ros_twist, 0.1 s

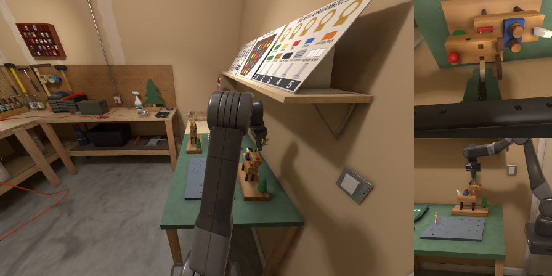R 559 -299 290, -1 -26 -97, 100 -2 0, 8. Base. Camera -77 -3 693, 88 -2 -47, -2 -100 0

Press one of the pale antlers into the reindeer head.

twist: {linear: {x: -0.005, y: 0.006, z: -0.046}, angular: {x: 0.00, y: 0.00, z: 0.00}}
gripper: {position: 0.000}
cmd_vel: {linear: {x: 0.000, y: 0.000}, angular: {z: 0.00}}
